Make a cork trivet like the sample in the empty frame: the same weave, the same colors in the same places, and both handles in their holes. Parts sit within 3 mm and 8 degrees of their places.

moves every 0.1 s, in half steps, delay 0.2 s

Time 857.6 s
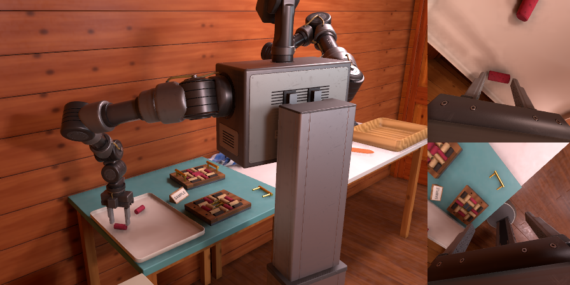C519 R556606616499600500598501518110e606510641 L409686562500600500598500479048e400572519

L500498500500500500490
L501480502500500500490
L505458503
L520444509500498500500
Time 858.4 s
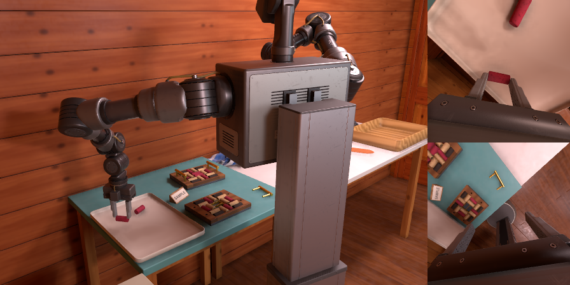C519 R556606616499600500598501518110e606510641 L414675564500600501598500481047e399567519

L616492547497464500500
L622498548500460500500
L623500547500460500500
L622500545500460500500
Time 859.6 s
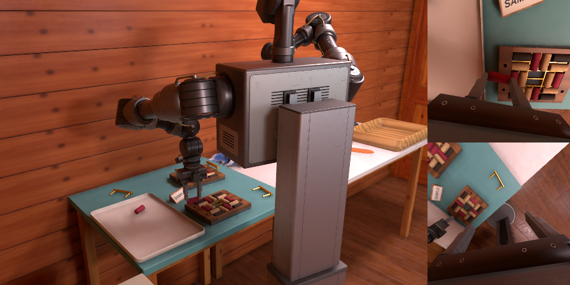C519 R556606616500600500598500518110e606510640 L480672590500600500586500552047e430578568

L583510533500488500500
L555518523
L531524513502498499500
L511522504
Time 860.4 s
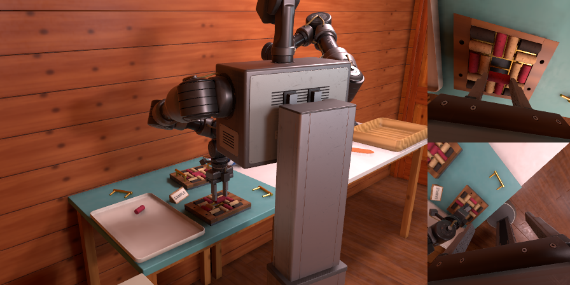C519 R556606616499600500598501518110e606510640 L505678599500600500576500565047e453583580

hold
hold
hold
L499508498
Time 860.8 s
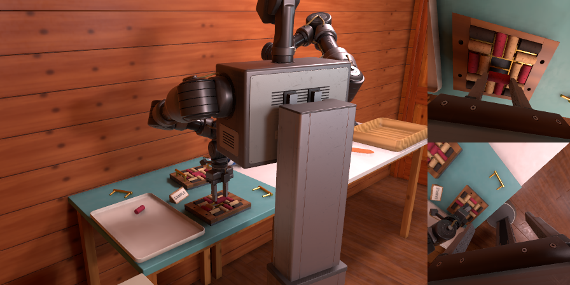C519 R556606616499600500598501518110e606510640 L505678599500600500576500565047e453583580

L502516499
L502522499
L500522500500498500500
L499524498
L500524500
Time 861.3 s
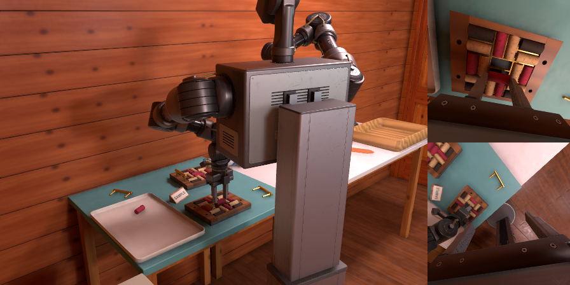C519 R556606616499600500598501518110e606510640 L505680599500600500576500565047e454585580

L500520500
L500512500
hold
hold
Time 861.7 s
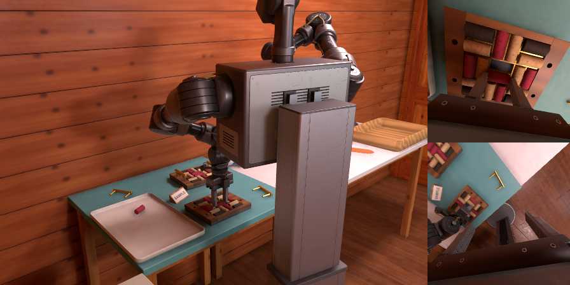C519 R556606616499600500598501518110e606510640 L505684599500600500576500565047e455587579

hold
L500506500
L500502500500500500510
L500500500500500500505
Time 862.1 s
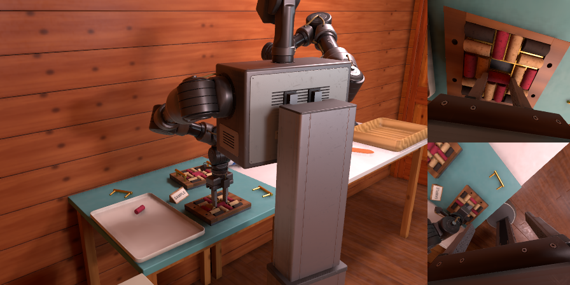C519 R556607616499600500598501518110e606510640 L505684599500600500576500565047e455587579

hold
hold
hold
hold
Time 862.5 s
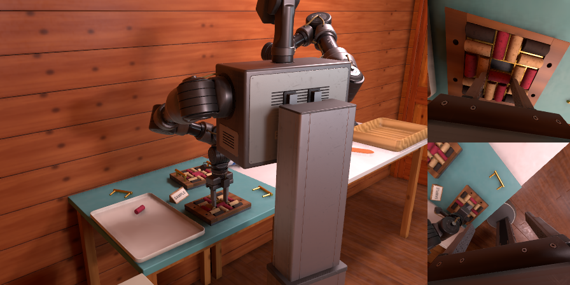C519 R556606616499600500598501518110e606510640 L505684599500600500576500565052e454587579

hold
L499492498
L499484498498502501472
L500484500
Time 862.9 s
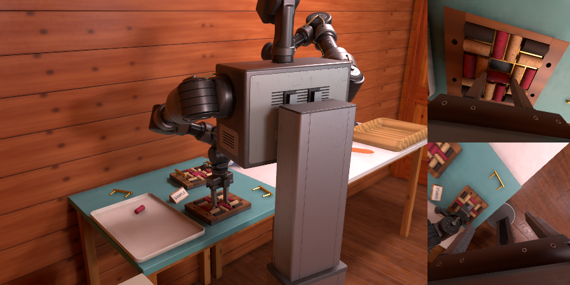C519 R556606616499600500598501518110e606510640 L505683599500600500576500565052e454587579

L500492500
hold
L500502500
L500510500
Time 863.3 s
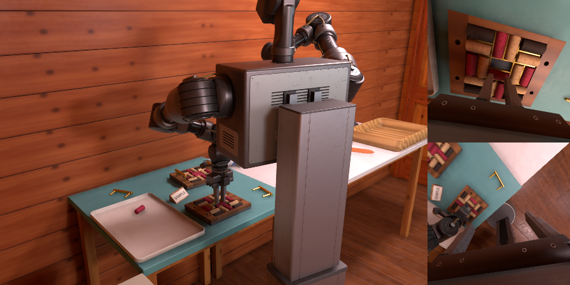C519 R556606616499600500598501518110e606510640 L505681599500600500576500565024e454586580

L500520500
L500526500
L500528500
L500526500
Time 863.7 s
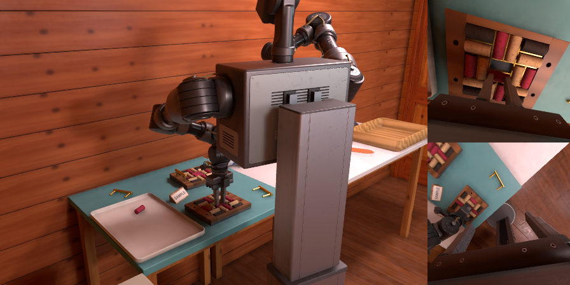C519 R556606616499600500598501518110e606510640 L505684599500600500576500565024e455587579

hold
hold
hold
hold
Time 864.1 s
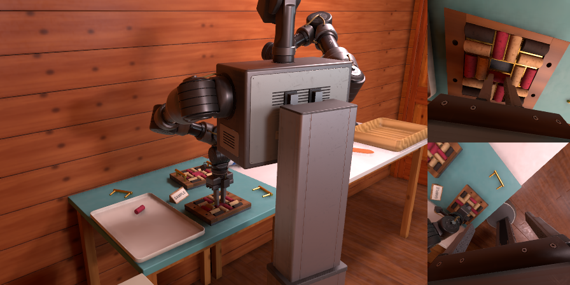C519 R556606616499600500598501518110e606510641 L505684599499600500576500565024e455587579

L500510500
L500496500
L497482500
L490472500500500500532
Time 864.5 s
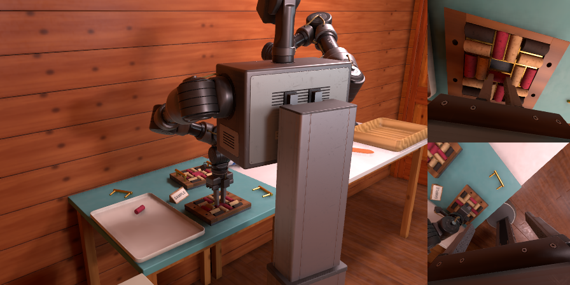C519 R556607616499600500598501518110e606510640 L505684599499600500576500565024e455587579

L472476497
L448488493500498500500e457480486
L418496495500492500500
L394498496500486500500
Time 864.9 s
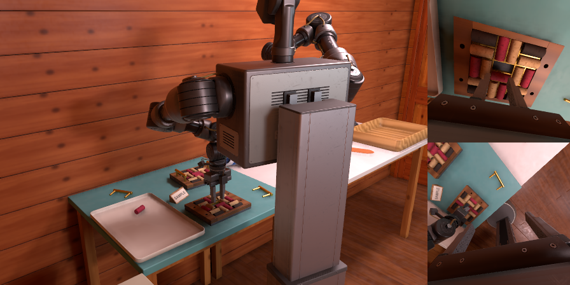C519 R556606616499600500598501518110e606510640 L500679599499600500576500565051e450584578

L377500495500480500500
L368500494500478500500
L364498492500476500500
L362498492500474500500
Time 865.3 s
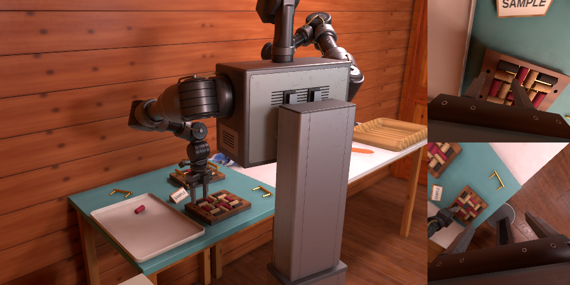C519 R556607617499600500598501518110e606510641 L477679598499600500568500574056e433581569

L360498493500474500500e428476434
L361500494500474500500e439478438
L363500493500474500500e449480444
L370500493500478500500e458484449
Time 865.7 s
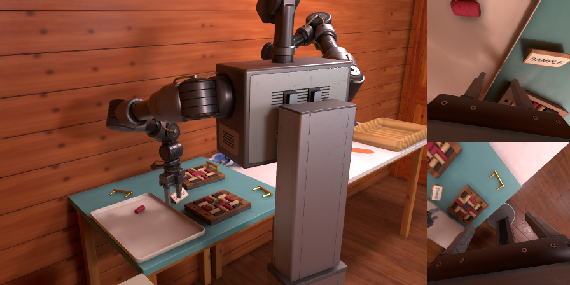C519 R556606616499600500598501518110e606510641 L450679597500600500554500584056e419577556

L383498495501484502500
L407498496501490502500
L432504496
L455508498500498500500
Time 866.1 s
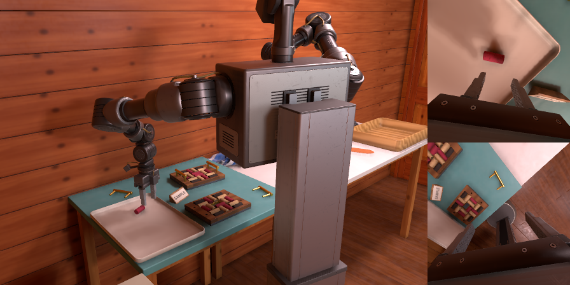C519 R556606616499600500598501518110e606510641 L429679596500600500544500590056e413574549

L479510499
L493508501
hold
hold
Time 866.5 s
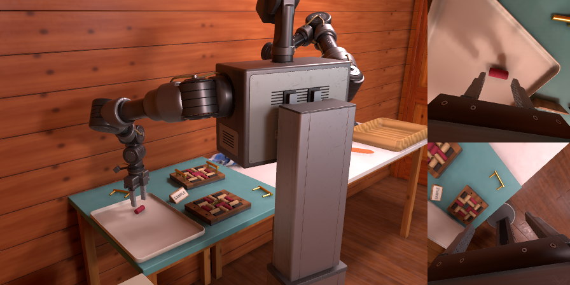C519 R556606616499600500598501518110e606510641 L420680595500600500542500591056e412575547

hold
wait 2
L502514499
L502524499500502500500
L500530497
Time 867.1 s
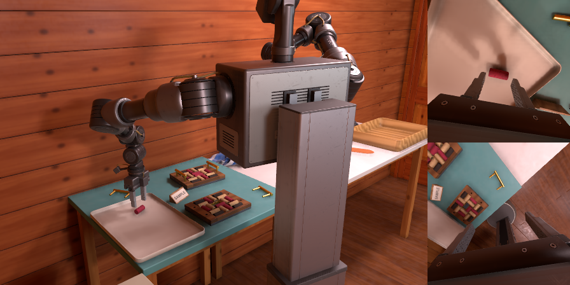C519 R556606616499600500598501518110e606510641 L420681595500600500542500591056e412575547

L500522500500500500460
L500514497500500500460
L500504500500500500460
L502500499500500500490
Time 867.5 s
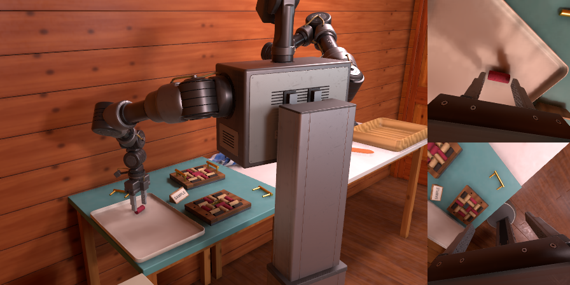C519 R556606616499600500598501518110e606510641 L421686595500600500543500590050e413578548

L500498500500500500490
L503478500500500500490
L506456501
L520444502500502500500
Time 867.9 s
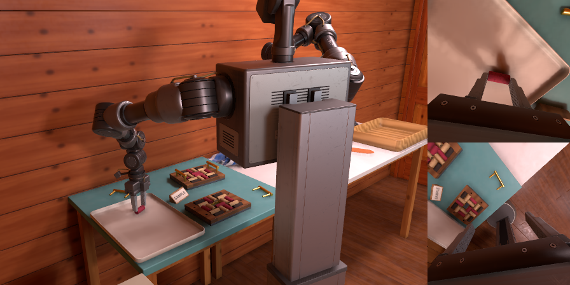C519 R556607616499600500598501518110e606510641 L421685595500600500543500590047e413578547

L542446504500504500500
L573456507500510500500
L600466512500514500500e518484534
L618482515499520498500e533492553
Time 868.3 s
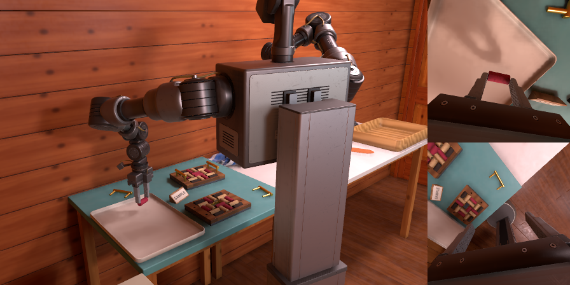C519 R556606616500600500598501518110e606510641 L428674596500600500546500589048e411572548

L629492516499522498500
L635500514500524500500
L636498515500524500500
L636500515500526500500
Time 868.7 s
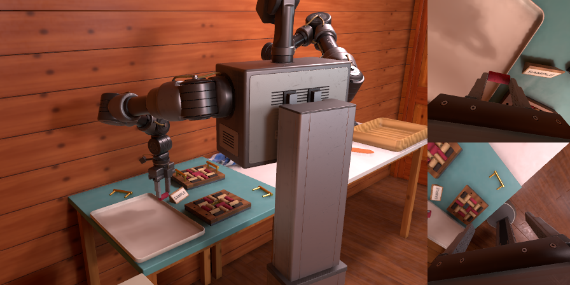C519 R556607616499600500598501518110e606510640 L453672599500600500558500581047e419572558

L635500514499524498500
L634502515500524500500
L629504516500520500500
L614508513500516500500e588512554
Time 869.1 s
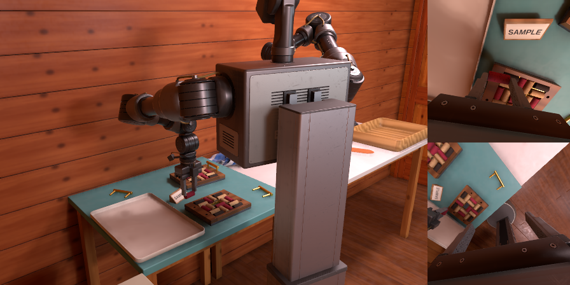C519 R556606616500600500598501518110e606510640 L479672602500600500571500571047e434576572

L596512510
L563518508500504500500
L537524504
L514522501
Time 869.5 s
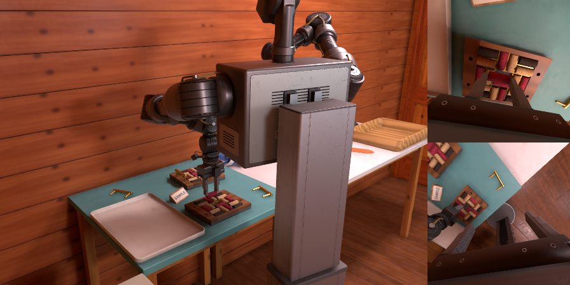C519 R556607616499600500598501518110e606510640 L499674604500600500576501565047e450579580

L504514499
L500506500
hold
hold
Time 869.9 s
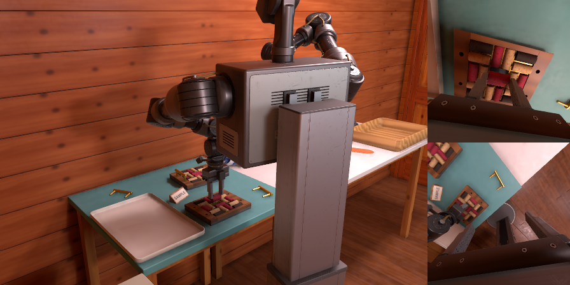C519 R556606616500600500598501518110e606510640 L500678604500600500576500565047e452581581

hold
hold
L500508500
L500516500
L502524499
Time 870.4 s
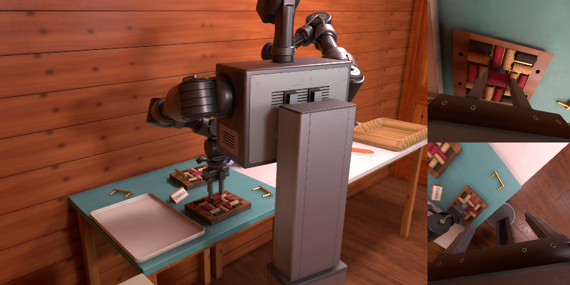C519 R556606616499600500598501518110e606510640 L501678604500600500576500565047e452581581

L500524500
L499524498
L499522498
L500522500
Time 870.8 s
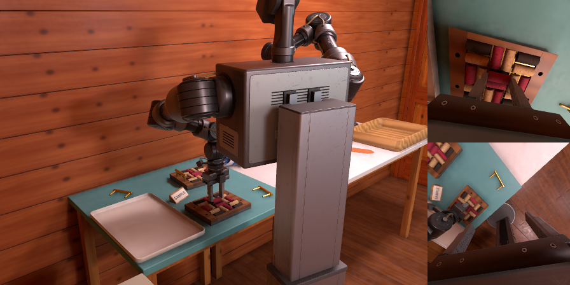C519 R556606616499600500598501518110e606510640 L501682604500600500576501565047e453584580

L500516503
L500514500
hold
hold
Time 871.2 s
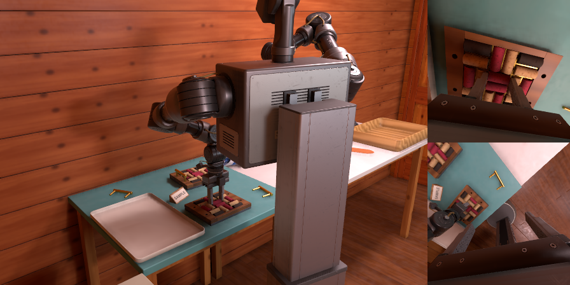C519 R556606616499600500598501518110e606510641 L501684604500600500576500565047e454585580

hold
L500508500
L500502500500498500510
L500502500500498500505
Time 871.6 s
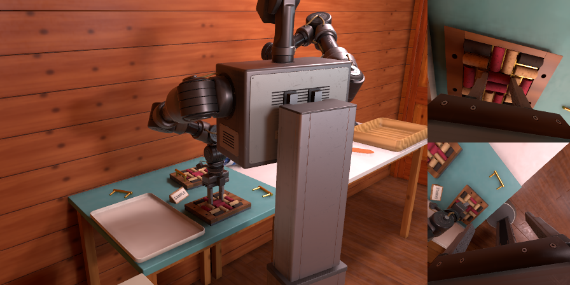C519 R556606616499600500598501518110e606510641 L501684604500600500576500565047e453585580

hold
L500502500
L500502500
L499492498498502501500
